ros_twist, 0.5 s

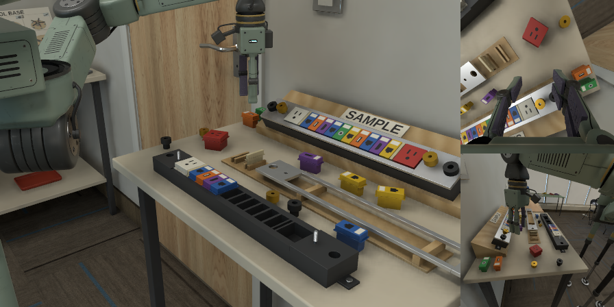R 720 77 130, -1 -1 -100, 53 85 -1, 54. Base. Camera 51 -738 438, 55 73 -40, 80 -61 -2

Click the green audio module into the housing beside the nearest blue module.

twist: {linear: {x: 0.180, y: 0.164, z: -0.050}, angular: {x: 0.01, y: 0.00, z: 0.85}}
gripper: {position: 0.054}
cmd_vel: {linear: {x: 0.000, y: 0.000}, angular: {z: 0.000}}
